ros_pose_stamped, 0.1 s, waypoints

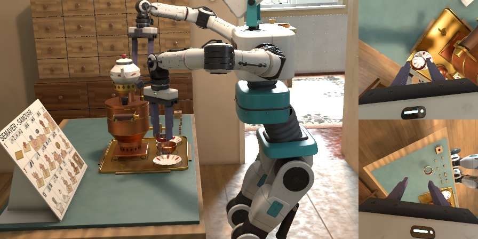R 532 -356 286, 7 12 -99, -86 50 0, 71. L 422 250 139, 0 0 -100, 71 -70 0, 55. Base. Camera 328 1913 675, 2 -96 -28, -100 -1 -4
right_pose: {position: {x: 0.5323, y: -0.3556, z: 0.2863}, orientation: {x: -0.497, y: 0.865, z: 0.035, w: 0.060}}
right_gripper: {position: 0.0706}
left_pose: {position: {x: 0.4222, y: 0.2497, z: 0.1386}, orientation: {x: -0.923, y: -0.385, z: -0.002, w: 0.001}}
left_gripper: {position: 0.0550}
base: {forward: 0.0000, left: 0.0000, turn_left: 0.000}

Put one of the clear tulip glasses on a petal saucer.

right_pose: {position: {x: 0.5312, y: -0.3557, z: 0.2861}, orientation: {x: -0.497, y: 0.865, z: 0.035, w: 0.060}}
left_pose: {position: {x: 0.4191, y: 0.2380, z: 0.1361}, orientation: {x: -0.923, y: -0.385, z: -0.001, w: -0.001}}
left_gripper: {position: 0.0494}
base: {forward: 0.0000, left: 0.0000, turn_left: -0.001}
